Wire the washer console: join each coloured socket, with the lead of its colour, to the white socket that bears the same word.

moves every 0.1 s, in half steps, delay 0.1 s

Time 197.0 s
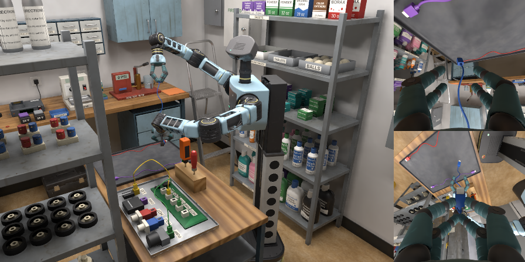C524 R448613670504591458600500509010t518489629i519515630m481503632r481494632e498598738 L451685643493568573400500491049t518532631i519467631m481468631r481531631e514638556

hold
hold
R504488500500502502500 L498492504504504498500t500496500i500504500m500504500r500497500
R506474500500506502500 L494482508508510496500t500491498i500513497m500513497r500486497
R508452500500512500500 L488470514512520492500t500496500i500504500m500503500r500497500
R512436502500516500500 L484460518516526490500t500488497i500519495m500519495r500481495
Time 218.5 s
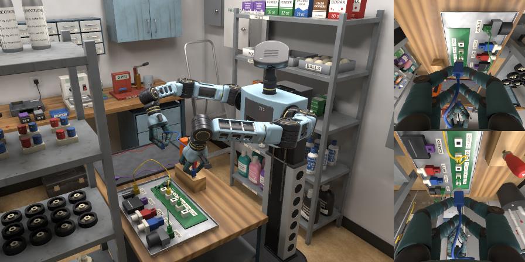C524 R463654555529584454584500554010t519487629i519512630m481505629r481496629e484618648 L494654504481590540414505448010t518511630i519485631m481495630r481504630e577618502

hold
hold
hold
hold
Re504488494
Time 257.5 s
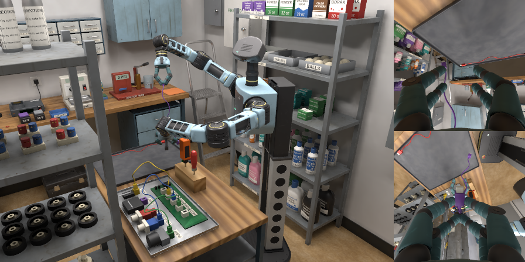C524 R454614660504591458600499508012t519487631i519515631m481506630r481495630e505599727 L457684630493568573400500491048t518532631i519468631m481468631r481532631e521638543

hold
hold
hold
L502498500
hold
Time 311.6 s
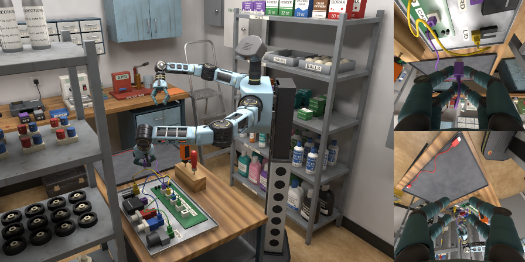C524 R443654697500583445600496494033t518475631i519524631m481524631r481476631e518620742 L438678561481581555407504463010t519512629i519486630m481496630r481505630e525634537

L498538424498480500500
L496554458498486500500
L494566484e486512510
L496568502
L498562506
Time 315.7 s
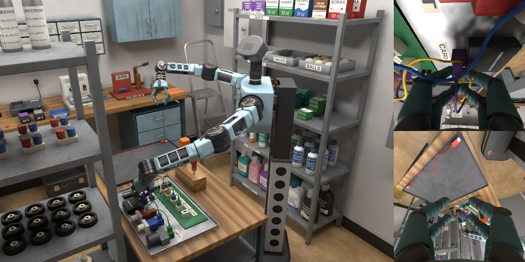C524 R444654698500583445600496494033t518475631i519524631m481524631r481476631e518621741 L436709545473582550414503450009t518510627i519485631m481496630r481505630e520643541

L502484502
L504474500
L504464500
L506456498
L510462496
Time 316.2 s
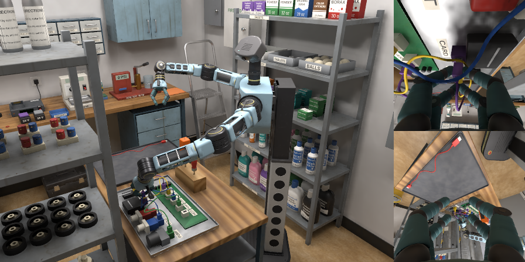C524 R443654697500583445600496494033t518475631i519524631m481524631r481476631e518621742 L436705545474582551414503450009t518510628i519485631m481496630r481505630e522642539

L508476496
L504488498
hold
hold
L504496502
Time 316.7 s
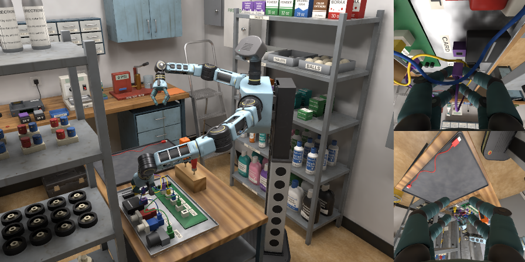C524 R443654697500583445600496494033t518475631i519524631m481524631r481476631e518621742 L437701544473582551414503450009t518510628i519485631m481496630r481505630e524640538

hold
hold
hold
hold
L504508502
L504516504
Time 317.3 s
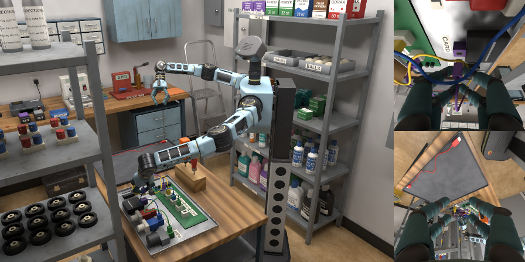C524 R443654697500583445600496494033t518475631i519524631m481524631r481476631e518621742 L437701544473582551414503450009t518510628i519485631m481496630r481505630e524640538

L502520506
L500520508
L498518510
L498514510
L502512506
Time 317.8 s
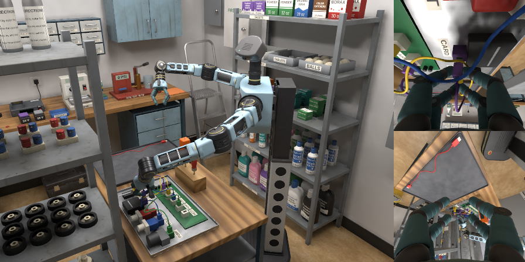C524 R443654697500583445600496494033t518475631i519524631m481524631r481476631e518621742 L436706545473582551414503450009t518510628i519485631m481496630r481505630e522642539

L504510502
L504508500
hold
hold
hold
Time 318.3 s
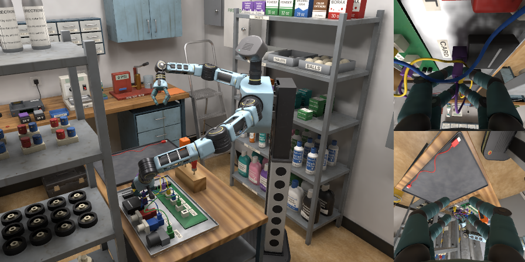C524 R444654697500583445600496494033t518475631i519524631m481524631r481476631e518621742 L436707545473582551414503450009t518510628i519485631m481496630r481505630e522642540

L502510502
L502516502
L502522502
L502528502
L502528502
L502516502
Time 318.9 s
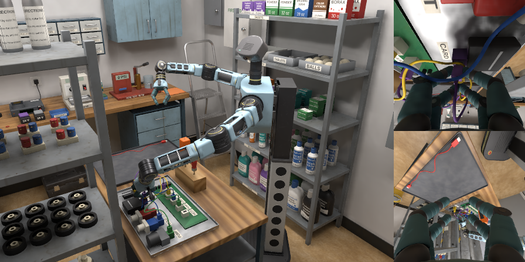C524 R444654697500583445600496494033t518475631i519524631m481524631r481476631e518621742 L436709545473582551414503450009t518510628i519485631m481496630r481505630e521643540

L504508504
hold
hold
hold
L504500504
L504492504
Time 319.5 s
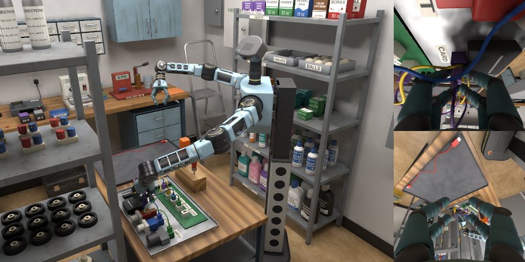C524 R444654697500583445600496494033t518475631i519524631m481524631r481476631e518621742 L436710545473582551414503450009t518510627i519485631m481496630r481505630e521644540

L504490504
hold
L504492504
hold
hold
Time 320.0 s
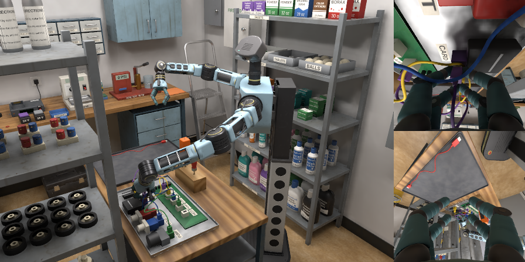C524 R443654697500583445600496494033t518475631i519524631m481524631r481476631e518621742 L436709545473582551414503450009t518510627i519485631m481496630r481505630e522643540

L502498502
hold
hold
L504492502
L504484502
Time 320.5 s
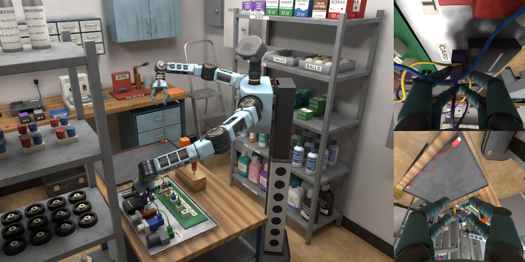C524 R443654697500583445600496494033t518475631i519524631m481524631r481476631e518621742 L436709545473582551414503450009t518510627i519485631m481496630r481505630e522643540

L504476502
L504470500
L506468496
L508468496
L506476496
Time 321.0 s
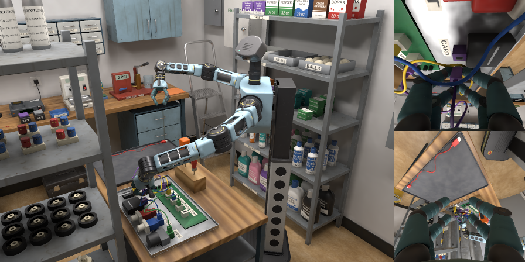C524 R443654697500583445600496494033t518475631i519524631m481524631r481476631e518621742 L436705545473582551414503450009t518510627i519485631m481496630r481505630e523641538

L506484498
L504492500
hold
hold
hold
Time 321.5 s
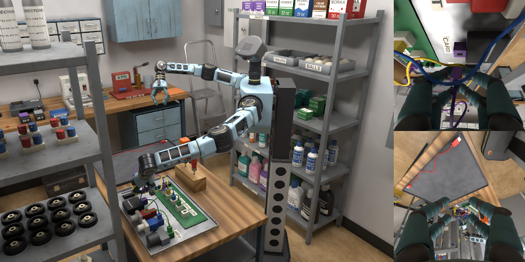C524 R443654697500583445600496494033t518475631i519524631m481524631r481476631e518621742 L437701544473582551414503450009t518510627i519485631m481496630r481505630e524640538

hold
L502506504
L500514506
L498520508
L498520508
L498518508
L500514508
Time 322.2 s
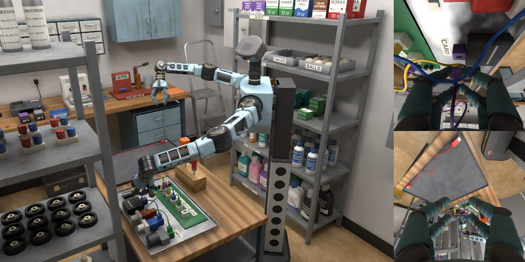C524 R443654697500583445600496494033t518475631i519524631m481524631r481476631e518621742 L436705545473582551414503450009t518510627i519485631m481496630r481505630e523642539

L502512506
L502510502
hold
hold
hold
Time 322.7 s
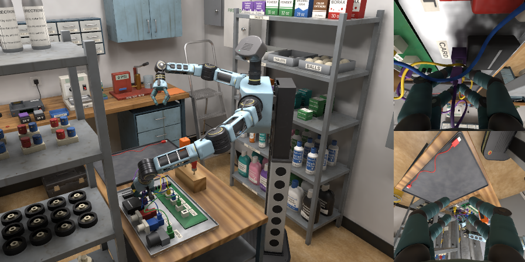C524 R443654697500583445600496494033t518475631i519524631m481524631r481476631e518621742 L436708545473582551414503450009t518510627i519485631m481496630r481505630e522643540

hold
L504502502
L504508504
L502514504
L502518504
L502514504
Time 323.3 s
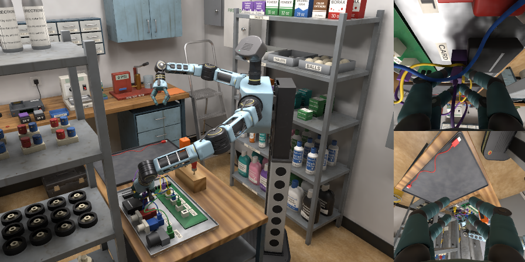C524 R443654697500583445600496494033t518475631i519524631m481524631r481476631e518621742 L436709546473582551414503450009t518510627i519485631m481496630r481505630e521644540

L502514504
hold
hold
hold
L502504502
L504494502
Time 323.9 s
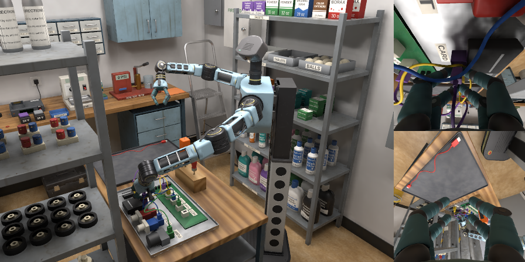C524 R444654697500583445600496494033t518475631i519524631m481524631r481476631e518621742 L436710545473582551414503450009t518510627i519485631m481496630r481505630e520644541

L504490502
L504488502
hold
hold
hold
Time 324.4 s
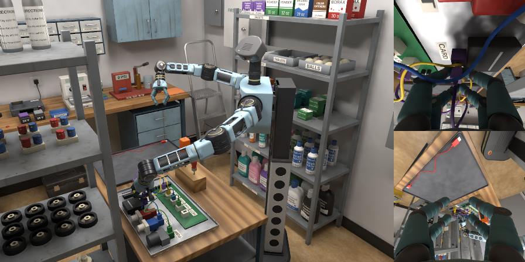C524 R443654697500583445600496494033t518475631i519524631m481524631r481476631e518621742 L436709545473582551414503450009t518510627i519485631m481496630r481505630e522643540

hold
L502498502
hold
hold
L504496502
hold
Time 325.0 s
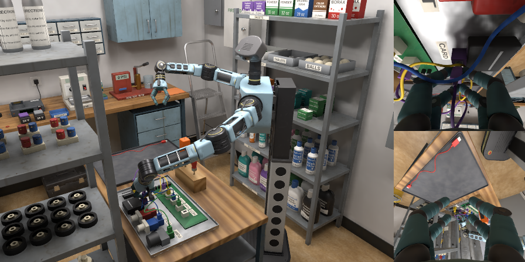C524 R443654697500583445600496494033t518475631i519524631m481524631r481476631e518621742 L436708545473582551414503450009t518510627i519485631m481496630r481505630e522643540

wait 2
L502492500
L504484500
L504476500
L506472500
L506470498
